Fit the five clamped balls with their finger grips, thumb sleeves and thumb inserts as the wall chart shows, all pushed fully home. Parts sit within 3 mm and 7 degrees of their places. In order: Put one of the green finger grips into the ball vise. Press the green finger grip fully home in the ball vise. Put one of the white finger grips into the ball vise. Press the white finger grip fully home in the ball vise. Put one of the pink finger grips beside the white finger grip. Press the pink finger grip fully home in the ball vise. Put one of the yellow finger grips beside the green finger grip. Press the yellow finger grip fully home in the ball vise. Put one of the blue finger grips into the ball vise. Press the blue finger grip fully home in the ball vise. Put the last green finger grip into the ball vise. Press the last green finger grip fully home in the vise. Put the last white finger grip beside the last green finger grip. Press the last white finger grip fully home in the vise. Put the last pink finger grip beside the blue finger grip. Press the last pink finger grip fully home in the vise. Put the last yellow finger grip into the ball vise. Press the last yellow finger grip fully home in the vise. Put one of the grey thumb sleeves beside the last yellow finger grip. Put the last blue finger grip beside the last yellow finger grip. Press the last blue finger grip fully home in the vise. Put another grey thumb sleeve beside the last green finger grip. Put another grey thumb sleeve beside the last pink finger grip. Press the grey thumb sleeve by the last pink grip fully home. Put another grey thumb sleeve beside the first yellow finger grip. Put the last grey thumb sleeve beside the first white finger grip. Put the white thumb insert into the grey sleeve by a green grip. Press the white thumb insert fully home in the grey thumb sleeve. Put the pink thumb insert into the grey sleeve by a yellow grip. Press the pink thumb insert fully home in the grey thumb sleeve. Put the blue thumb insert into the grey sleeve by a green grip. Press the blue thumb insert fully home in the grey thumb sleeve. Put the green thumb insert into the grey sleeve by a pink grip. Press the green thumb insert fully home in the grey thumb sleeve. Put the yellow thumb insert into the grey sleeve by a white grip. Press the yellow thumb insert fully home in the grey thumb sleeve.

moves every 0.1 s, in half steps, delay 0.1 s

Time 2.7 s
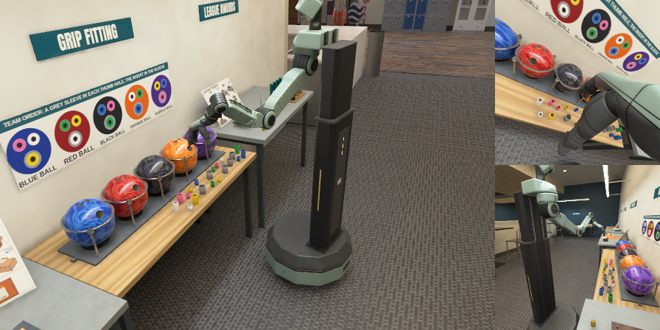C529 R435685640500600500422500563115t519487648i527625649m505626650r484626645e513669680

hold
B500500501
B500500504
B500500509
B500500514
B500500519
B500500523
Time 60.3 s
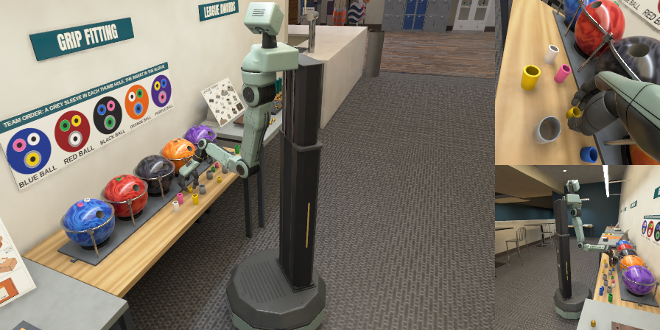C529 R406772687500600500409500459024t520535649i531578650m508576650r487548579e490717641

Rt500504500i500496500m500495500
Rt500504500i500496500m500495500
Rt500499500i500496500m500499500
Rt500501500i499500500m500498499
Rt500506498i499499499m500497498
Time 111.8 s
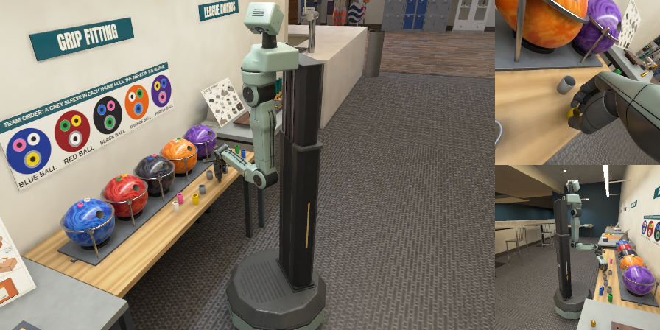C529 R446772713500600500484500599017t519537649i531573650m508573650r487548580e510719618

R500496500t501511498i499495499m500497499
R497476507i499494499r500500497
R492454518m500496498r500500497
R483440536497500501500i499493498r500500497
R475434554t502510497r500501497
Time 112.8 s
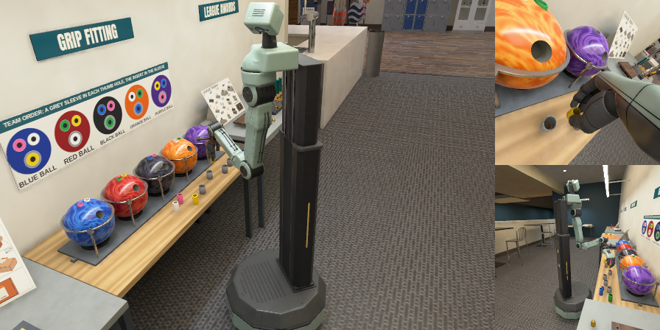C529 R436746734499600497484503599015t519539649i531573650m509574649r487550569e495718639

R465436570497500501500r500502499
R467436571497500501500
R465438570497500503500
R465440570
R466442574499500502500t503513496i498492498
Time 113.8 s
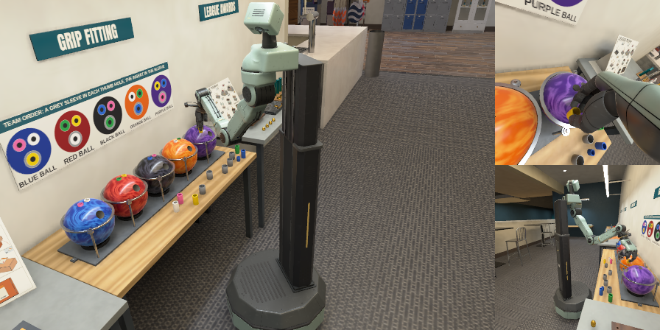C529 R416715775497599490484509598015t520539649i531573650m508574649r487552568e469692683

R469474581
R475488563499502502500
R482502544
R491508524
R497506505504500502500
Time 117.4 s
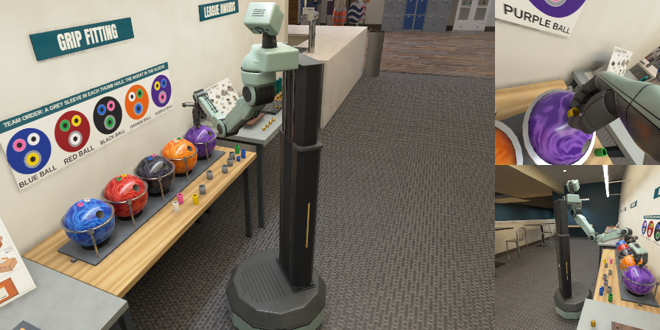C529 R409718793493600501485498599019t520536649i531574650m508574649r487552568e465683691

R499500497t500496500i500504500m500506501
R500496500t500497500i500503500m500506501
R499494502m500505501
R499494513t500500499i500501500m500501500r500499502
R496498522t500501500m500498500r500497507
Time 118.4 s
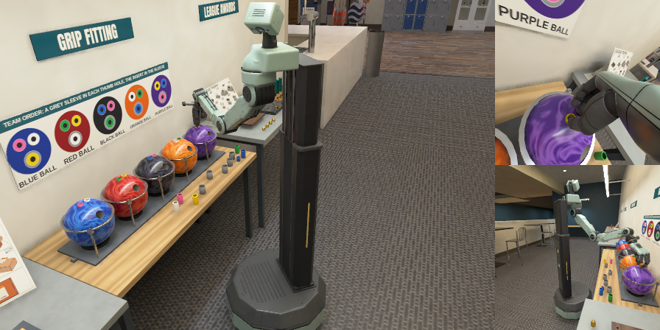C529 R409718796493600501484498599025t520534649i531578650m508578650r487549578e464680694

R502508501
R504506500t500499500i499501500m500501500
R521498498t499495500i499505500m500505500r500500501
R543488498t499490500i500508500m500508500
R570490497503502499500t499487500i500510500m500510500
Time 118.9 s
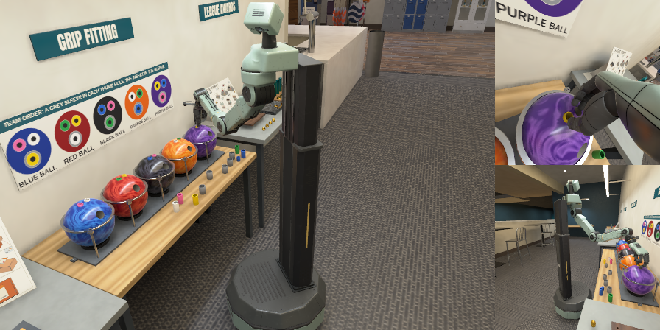C529 R412717796493600501484498599031t520531649i530581650m508581650r487549579e465681693

R588502495i500509500m500509500r500500501
R593522490
R591538489499500497500
R585554488t501500500
R578562490497500497500
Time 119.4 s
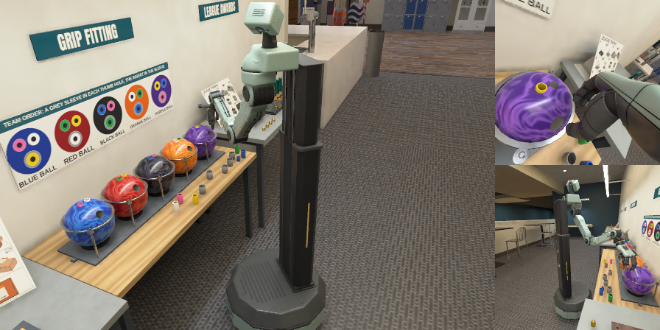C529 R438724793495600503485497599052t519520649i531592650m508592650r487549580e480694686

R571570489498500495500
R566574486
R559580483499500497500
R553582485499500497500
R550584488498500495500
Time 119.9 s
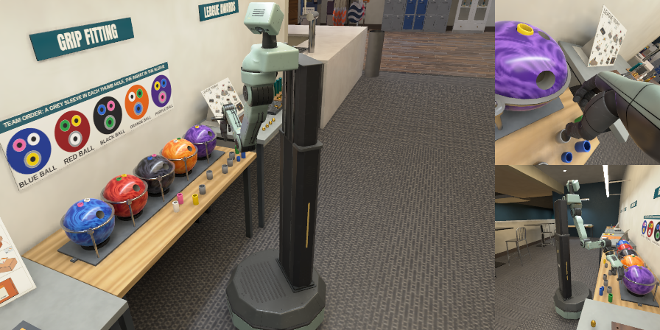C529 R456745789498600501485499599052t520521649i531592650m508592650r487549580e490702678

R543582487
R531568490
R519548493
R507526494
R501512498
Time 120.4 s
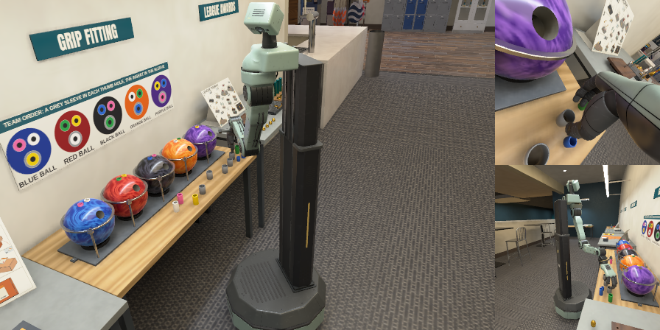C529 R463761787499600500485500599052t520521649i531592650m508592650r487549580e493705674

hold
hold
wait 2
R500500500498498499500
R500502500t500502500i500497500m500498500
R501512498t500505500i500494500m500495500
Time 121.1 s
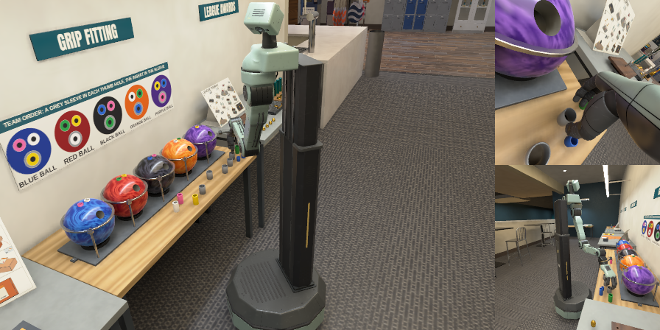C529 R463762787500600500484500599052t520521649i531592650m508592650r487549580e493705674

R499524497t500505500i500494500m500495500
R499526497t500505500i500494500m500495500
R498522499t500504500i500493500m500495500
R500514500t500504500i500494500m500495500
R500504500t500504500i500493500m500495500
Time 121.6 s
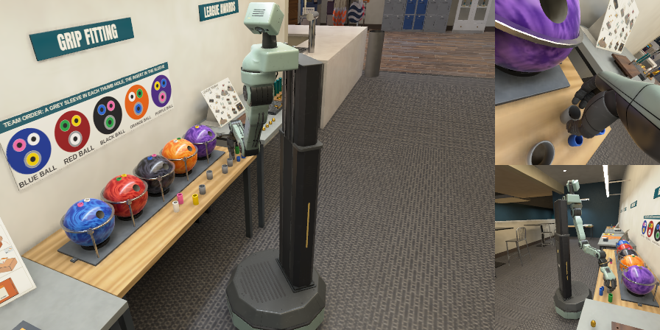C529 R463767787500600499484501599038t520527649i531583650m508585650r487549580e493705675

Rt499500500i500498500m500495500
Rt500499500m500495500
Ri500499499m500495500
Rt500505499i500496499m500499499
Rt501511498i500494499m500499499r500500498
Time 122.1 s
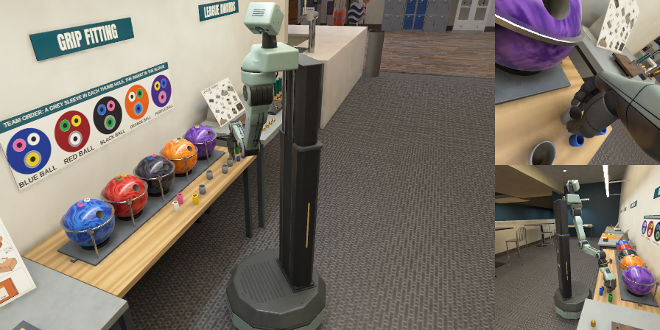C529 R463768787500600500484500599033t519526649i531579650m508578650r487549580e493705675

Rr500500496
Rt501511498i499494499m500497499
Rr500500496
R500496500i499493498m500496498r500500497
R499476497502500501500t501510498i499493498r500500497
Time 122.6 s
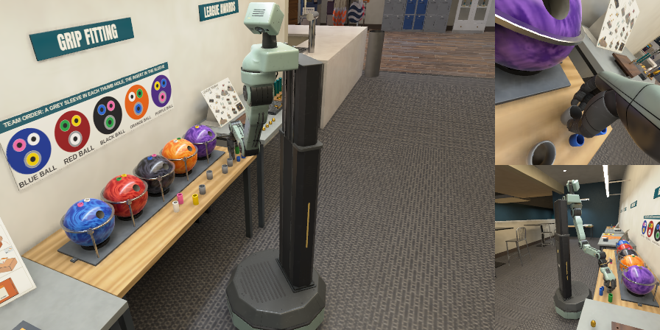C529 R463768787500600500484500599030t519529649i531578651m508578650r487549576e493705675

R497452497505498504500t501511498r500501497
R491434491509496515500r500501497
R486424487513494524500t501513498i498493498m500496499r500501497
R483424485516492527500t501514497i498492498m500495499r500501497
R480424486515492529500r500501497
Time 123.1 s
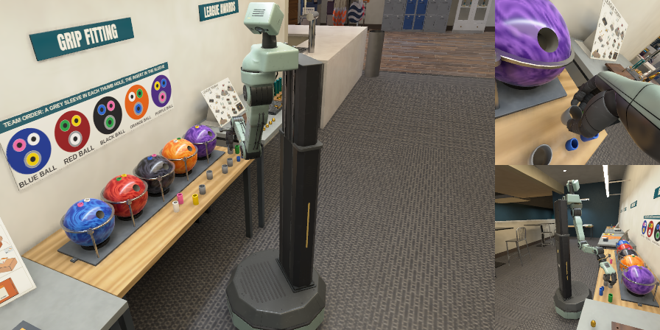C529 R460752785487599508481489598030t519529649i531578650m508578649r487550570e496709667

R478426485515492529500
R475428486517492530500r500501499
R472430489517492530500
R467434491515492529500
R459444492515492529500
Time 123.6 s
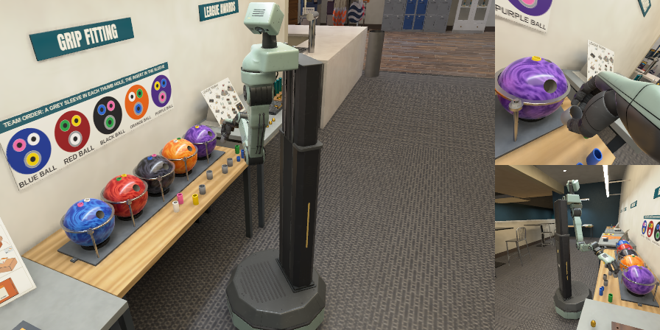C529 R453733782463590521480470593029t520529649i531578650m508578650r487551568e499712661

R453454496516492527500
R455470501512494521500
R463488505507496514500
R478498505503498508500
R492502503
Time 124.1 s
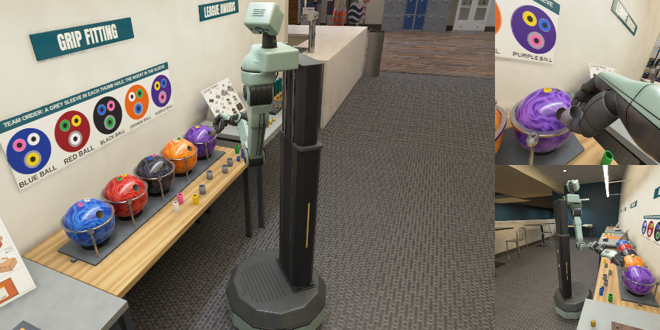C529 R441722782443578528482455588029t520529649i531578650m508578650r487551568e498713659

R497502501
hold
hold
hold
R497502503501500503500
R494504504502498505500
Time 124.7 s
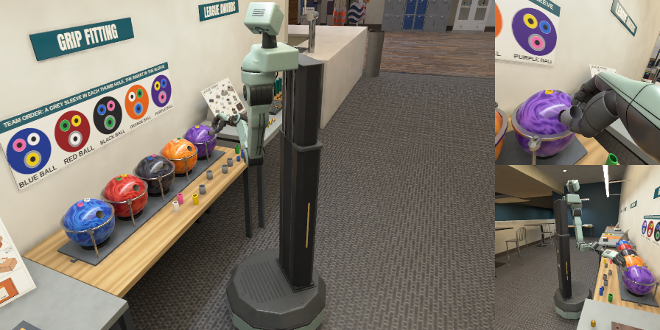C529 R439722783442577528482455588029t520529649i531578650m508578650r487551568e498713660

R494506504
R493504506501500503500
R489502504503500503500
R493508501504500506500
R498512499506500511500
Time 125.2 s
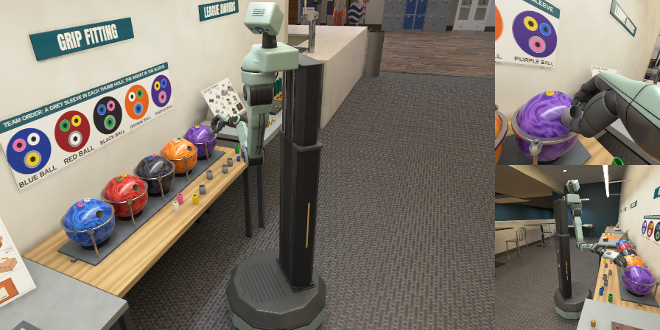C529 R437723784439574529483453587029t520529649i531578650m508578650r487551568e498712660

R503510499506500511500
hold
R500502500501500503500
hold
hold
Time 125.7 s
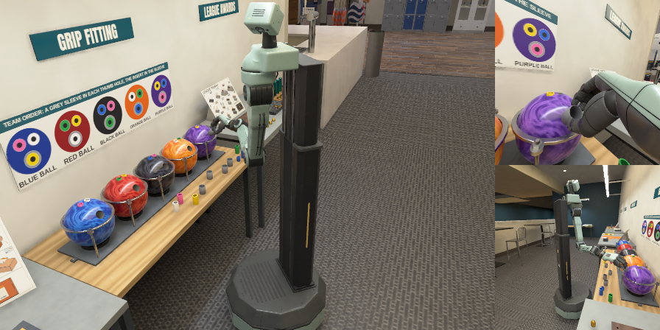C529 R437725784435569531486449585029t519529649i531578650m508578650r487551568e498713659

R496510500505500509500t500508499i499494499m500497499
R490520502508500517500t500501500i500499500m500499500
R489526504508500517500t500499500i500501500m500501500
R485524509504500511500
R485518509i500501500m500501500
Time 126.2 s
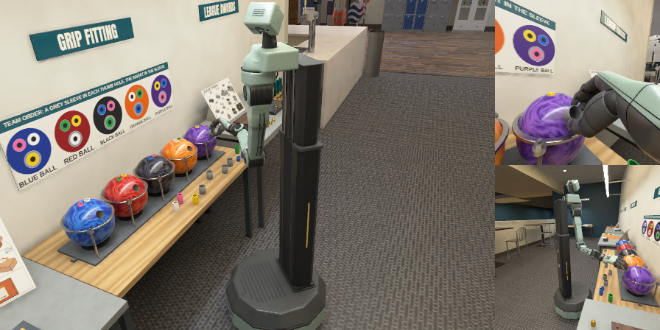C529 R435728785428561534491444582032t519528649i531579651m508578650r487551568e498713658

R491508505t500499500i500501500m500501500
Rt500496500i500504500m500504500
Rt500495500m500506500
Rt500497500i500504500m500505500r500499502
R503496499t500501500i500503499r500498506
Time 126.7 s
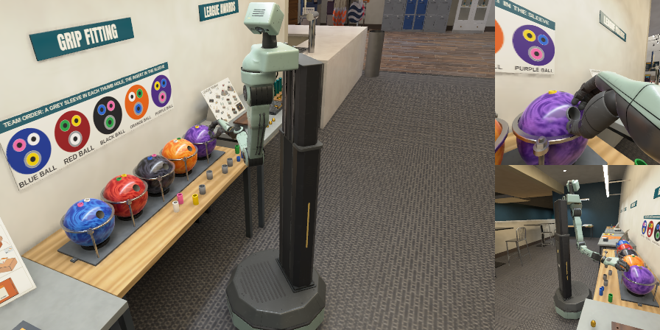C529 R433730786427560534492444582039t519524649i531583651m508583650r487551568e498713660

R504492502t500503500r500499506
R502488510t500503500i500500499r500499507
R499488517t500502500r500499506
R493498515r500499505
R493506506
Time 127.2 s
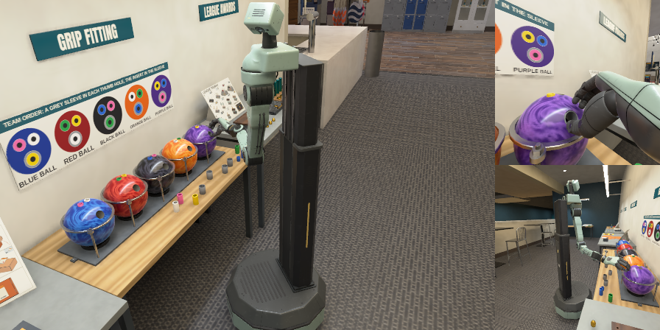C529 R433728788427560534492444582040t519526649i531585650m508585650r487549577e497712662

R496504500
Rt500501500
hold
hold
R513504495499500493500
R534506489495500487500
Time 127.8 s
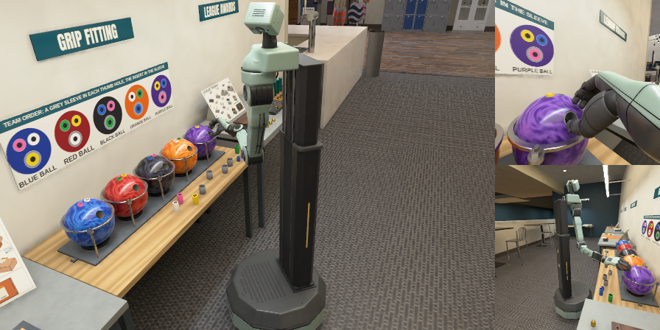C529 R433729789427560534492444582039t520527649i531585650m508585650r487549579e497711663

R547516489492500479500
R552530487489498471500
R554538488486498469500
R553540491485498466500
R550542492485496466500
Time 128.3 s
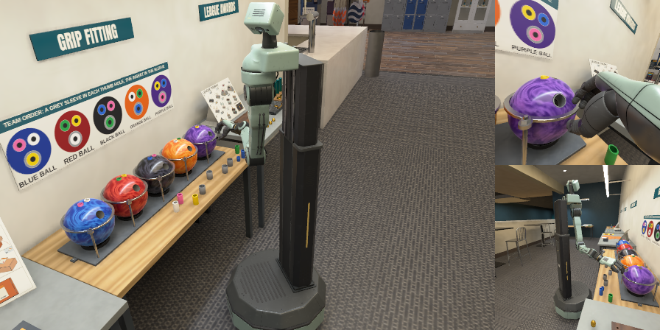C529 R447737785445579526478457587039t520527649i531585650m508585650r487549579e501712661

R548542491486496467500
R547544489486498467500
R545544488486498467500
R544544490487496465500
R544546491485496465500
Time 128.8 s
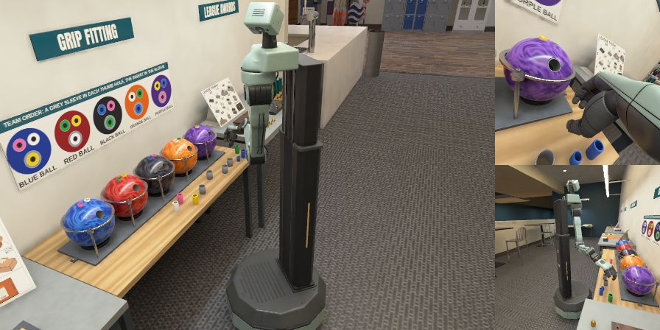C529 R460749782469594514466475591039t520527649i531585650m508585650r487549579e501712663

R542546491485498466500
R537546491487498470500
R528542493491498476500
R518536495494498484500
R510522498497498492500
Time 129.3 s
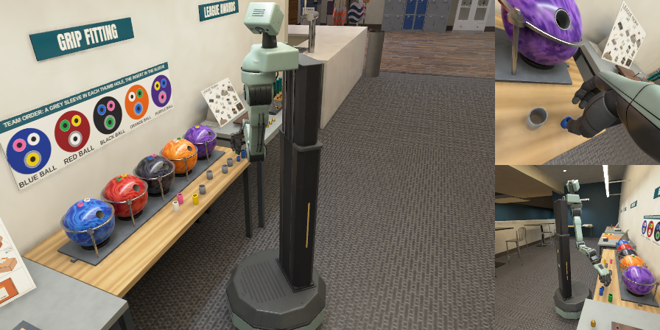C529 R472762779496600502460497592039t520527649i531585650m508585650r487549579e500710667

R503508499
R501502498
R501502498
hold
hold
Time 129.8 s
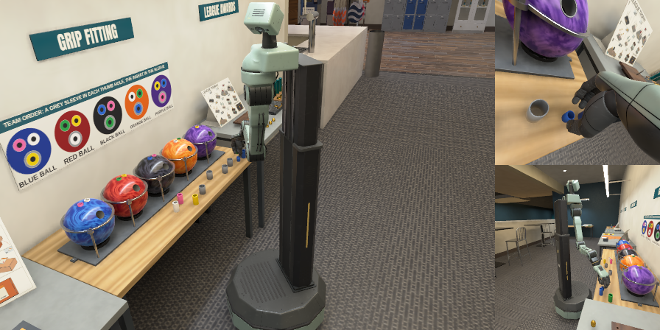C529 R474766778500600500459500591039t520527649i531585650m508585650r487549579e500710667

hold
R500514500t500504500i500498500m500496500
R502528501t500505500i500496500m500495500
R502528501t500505500m500495500
R500522500t500505500i500496501m500495500
R501514498t500504500i500496500m500495500
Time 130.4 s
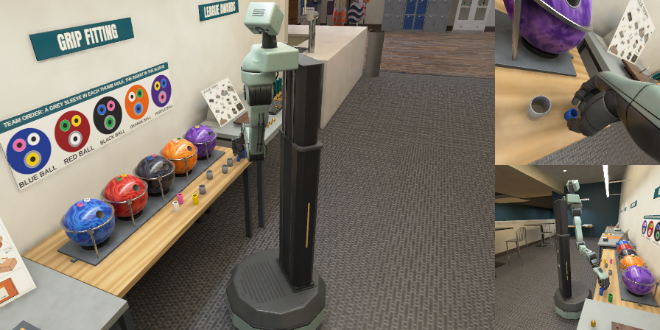C529 R474771779500600500459500591029t520533649i531581650m508580650r487549579e500709667

Rt500504500i500495500m500495500
R500500500t500504500i500494500m500495500
Rt499504500i500495500m500495500
Rt499502500i500494500m500494500
Rt500502499i499498499m500499499
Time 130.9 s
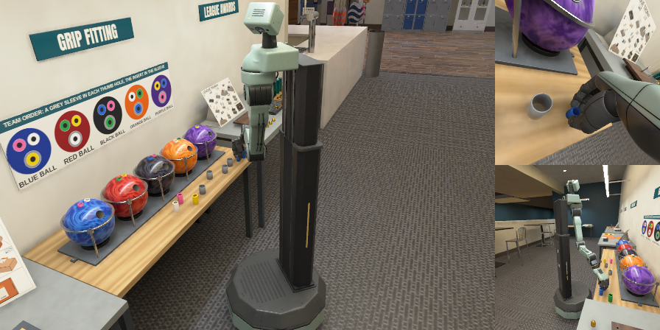C529 R474772778500600500459500591018t519537649i531575650m508573650r487549579e500710667

Rt501507498i499497499m500498498r500500499
Rt502513496i499496498m500497497r500500496
Rt502515496i499494498m500495498
Rt502513496r500500496
R498496499t501512497i499493498r500500497
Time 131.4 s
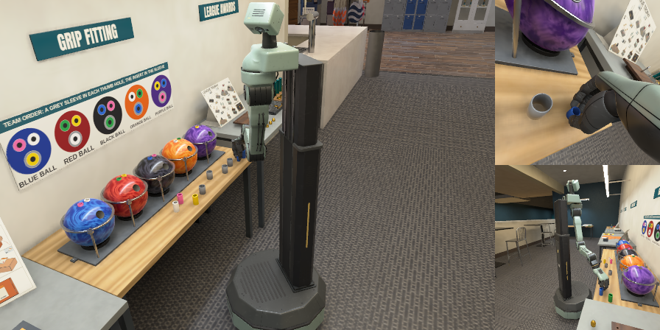C529 R474772778500600500459500591016t520539648i531574650m508572649r487549576e500710667

R493474501m500494498r500500497
R482450505r500501497
R465430510501498498500
R447420515502496496500r500501497
R438418520503498497500
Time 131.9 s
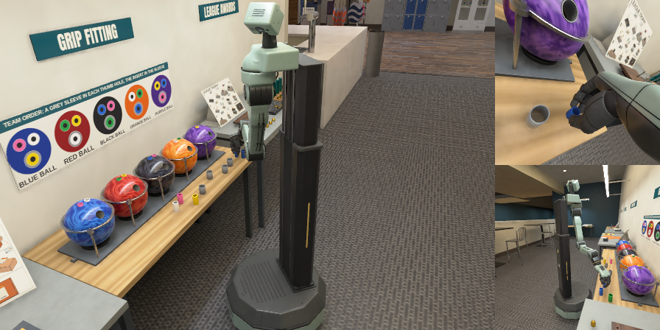C529 R470762780500600501458499591015t519539648i531574650m508572650r487550571e499709668

R436418523503498497500t502512497r500501497
R438416524503496499500
R438416524503496499500
R438418524503498497500
R436418523503498499500
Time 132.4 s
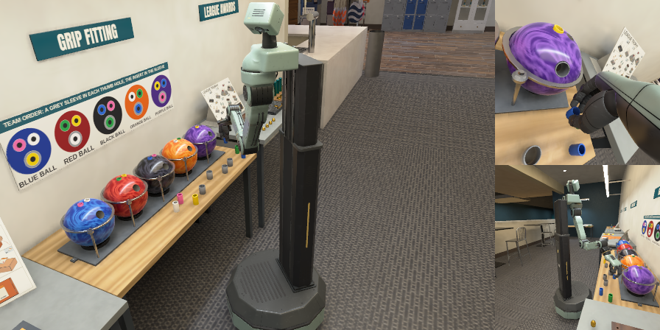C529 R453739786503600504456497590015t520539649i531574650m508572650r487551568e491703678

R434422524503496499500
R433424526503496497500
R427430526503496497500
R419438527504496500500
R413452526504498500500
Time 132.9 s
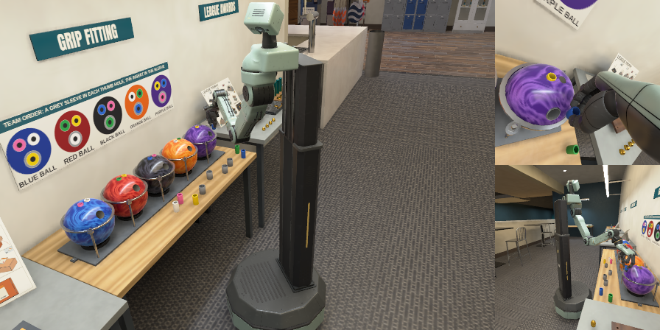C529 R433717793505600507453496588015t520539649i531574650m508572650r487551568e479691690

R414468524504498500500
R429488520504498500500
R450504512503498499500
R475508506
R495506502
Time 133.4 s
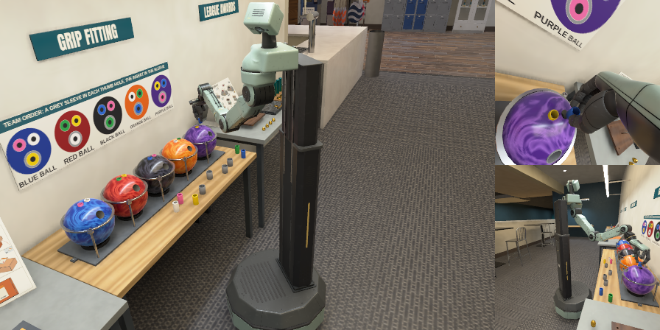C529 R413711800506599510451494587015t520539649i531574650m508572650r487551568e467678697

hold
R503502499502500501500
hold
hold
hold
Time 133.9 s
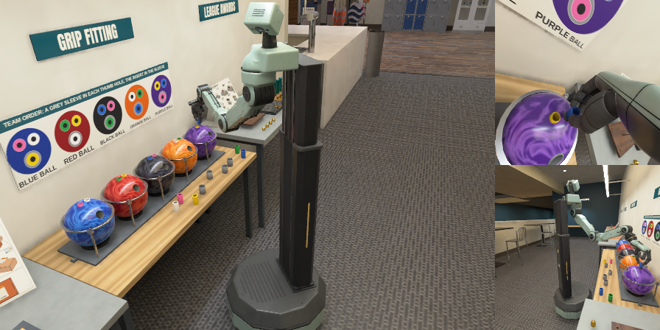C529 R412712800506599511451493587015t520539649i531574650m508572650r487551568e467679696

hold
R500502500
R500506500499500502500
R503510499498500504500
R503512499
R502510496
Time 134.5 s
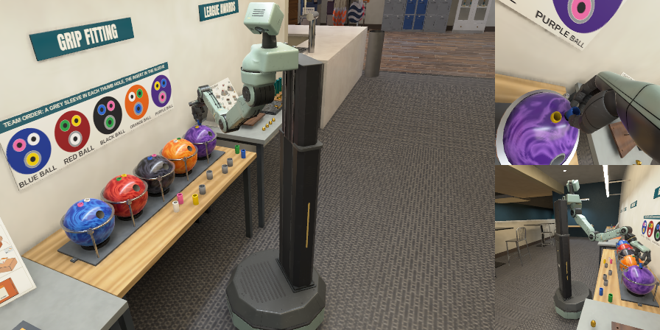C529 R412713800504599510451493587015t520539649i531574650m508572650r487551568e468679696

R498510495
R499512497
R500510500
hold
hold
